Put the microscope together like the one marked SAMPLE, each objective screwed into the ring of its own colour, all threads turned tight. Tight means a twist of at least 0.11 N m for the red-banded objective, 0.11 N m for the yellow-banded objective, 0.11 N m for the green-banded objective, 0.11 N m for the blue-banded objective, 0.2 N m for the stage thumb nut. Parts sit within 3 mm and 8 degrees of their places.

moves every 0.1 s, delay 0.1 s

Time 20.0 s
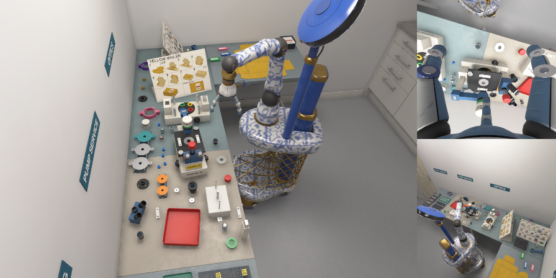C548 R524737514500600499487499401142t500418647i571541647m429541647e589682563

hold
R500498500
R500492500e500492500
R500485500e500484500
R500479500e500479500
R500474500e500479500
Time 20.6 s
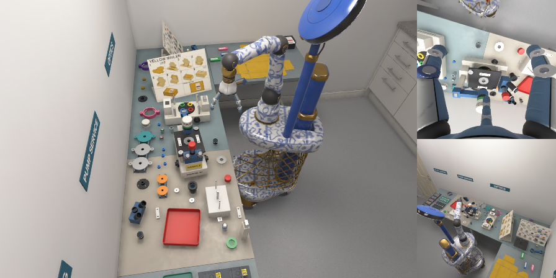C548 R524732514500600499487499401142t500418647i571541647m429541647e589679563

R500474500e500479500
R500478501e500479500
R500479500e500479500
R500479500e500479500
R500480500e500479500
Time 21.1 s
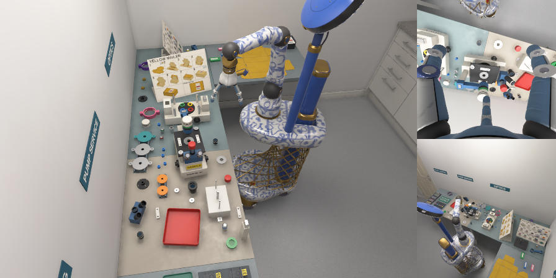C548 R524719514500600499487499401142t500418647i571541647m429541647e589668563

R500479500e500479500
R500479500e500479500
R500480500e500479500
R500485500e501479501
R500492500e501486501
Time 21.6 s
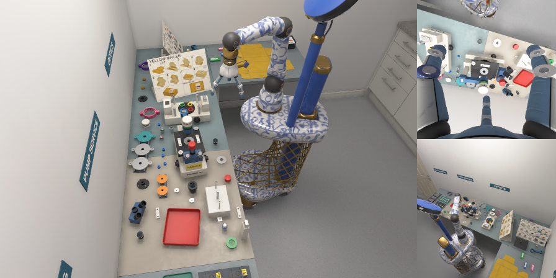C548 R524708514500600499487499401142t500418647i571541647m429541647e589654563

hold
hold
hold
hold
R498500501
R490505505500498500500t500506500i495497500m505497500
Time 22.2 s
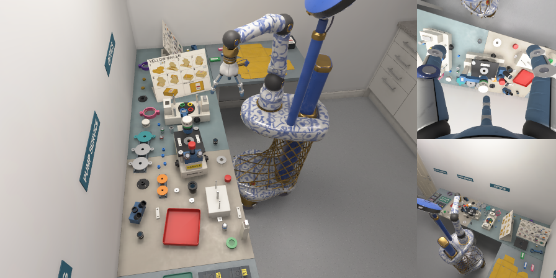C548 R524707514500600499487499401142t500418647i571541647m429541647e589653563

R482511508500495500500t500512500i490494500m510494500
R482517508501495499500t500511500i490494500m510494500
R487519506501497500500t500509499i491495499m509495499
R493513503500498500500t500506500i491495500m509495500
Rt500505500i490495500m510495500
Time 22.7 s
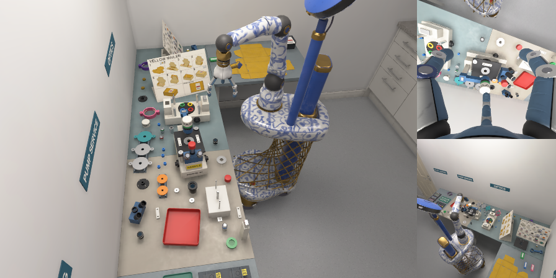C548 R517715518500600500494500400119t500432647i558533647m442533647e586653560

Rt500506500i490494500m510494500
Rt500507500i490494500m510494500
Rt500508500i490494500m510494500
Rt500508500i490494500m510494500
Rt500508500i490494500m510494500 B501500499
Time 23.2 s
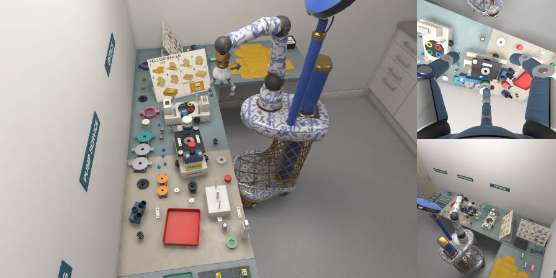C548 R517715518500600500494500400090t500442647i543525647m456525647e586653560

Rt500508500i490494500m510494500 B507497497
R500500501t500509500i489494500m511494500 B517493493
Rt500510500i489494500m511494500 B528489489
R498500502500500500500t500512500i490494500m510494500 B535486485
R499500500t500512500i495497500m505497500 B538485484
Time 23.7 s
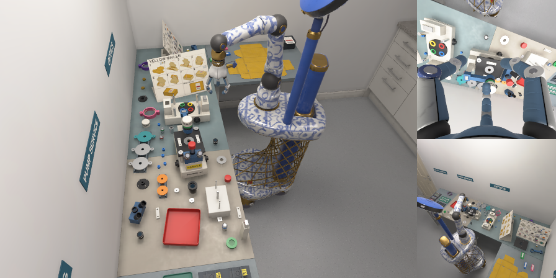C548 R508715525500600500492500400057t500456647i528516647m472516647e576653567

Rt500512500i496498500m504498500 B538485484
Rt500504500i497498499m503498499 B535486485
Rt500513496i482489492m518489492 B529488488
Rt500503500i499500500m501500500 B520492492
Rt500506498i495497498m505497498 B510496496
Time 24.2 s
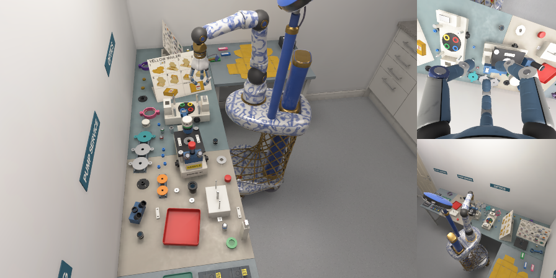C548 R489716539500600500487500401035t500469646i520511645m480511645e562653576

Rt500499501i509505503m491505503
Rt500500501
hold
hold
hold
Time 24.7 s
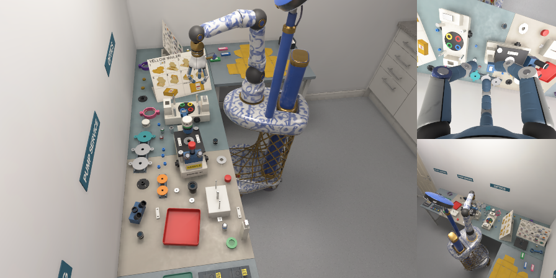C548 R487715541500600500486500401037t500473646i523513646m477513646e560653578

hold
R490503499
R477506497
R461510494500496500500
R450513493500493500500
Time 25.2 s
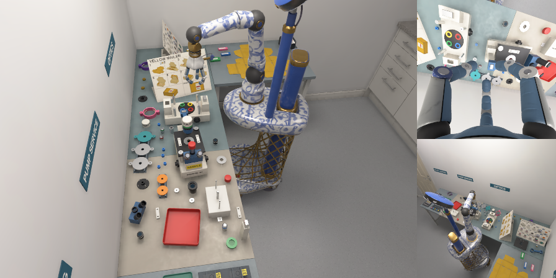C548 R481717540500600500487500401038t500473647i523513646m477513646e552655571

R443516492500489500500
R441518492499486501500
R441524493499483501500
R444531493500481501500
R452541493500480501500
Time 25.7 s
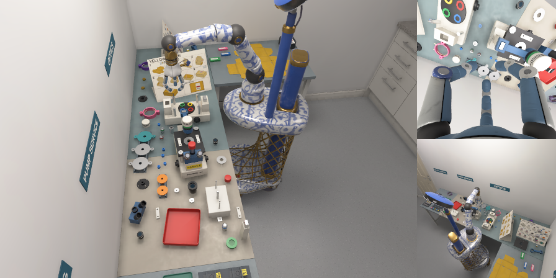C548 R453726536501600500508500400038t500473647i523513646m477513646e530666560

R460549495499479501500
R470554496499478501500e472528493
R476558497499478501500e477526493
R482560497499479501500
R485563498499480501500
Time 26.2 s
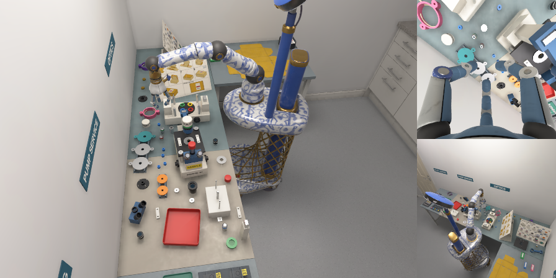C548 R432756533501600500549500413038t500473647i523513646m477513646e508686554

R489563499500482501500
R492563498500483501500
R495563499499485501500
R497561500499488501500
R499551500e490523495
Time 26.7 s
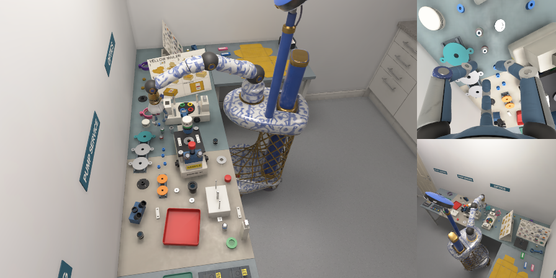C548 R427786533501600500572500431038t500473647i523513646m477513646e500698554

R500537499500498501500
R500523499
R500514500
R500507501
hold
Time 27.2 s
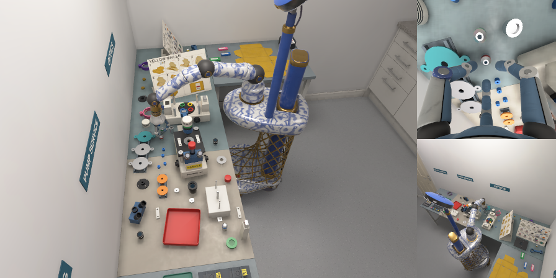C548 R426805533500600500576500435038t500473647i523513646m477513646e497707552

hold
hold
hold
R500509500
R499519499
R499522500
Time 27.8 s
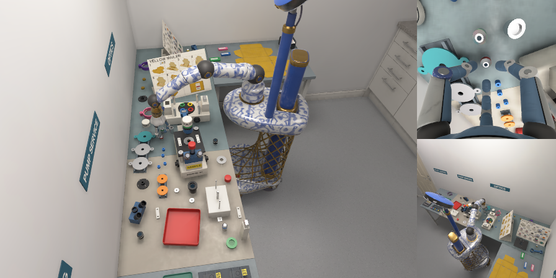C548 R426808533500600500576500435038t500473647i523513646m477513646e496708552

R500519500
R500516500
R500511500
R500506501
hold
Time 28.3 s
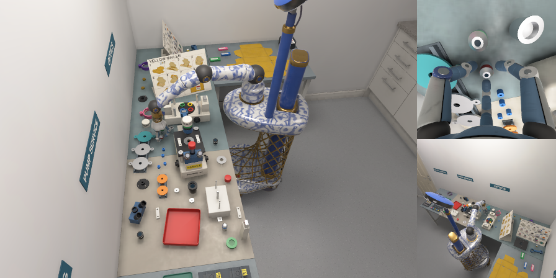C548 R426817533500600500576500435038t500473647i523513646m477513646e494715552

R500500500
Rt500503500i498499500m502499500
Rt500505500i497498500m503498500
Rt500505500i496498500m504498500
Rt500505500i496498500m504498500
Rt500505500i496498500m504498500
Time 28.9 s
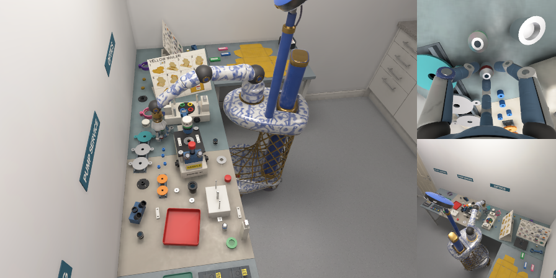C548 R426817533500600500576500435029t500478647i520511646m480511646e494715552

Rt500505500m504498500
Rt500505500i496498500m504498500
Rt500499500m504498500
Rt500504498i496498498m504498498
Rt500512494i487492492m514492492
Rt500520490i478487486m522487486
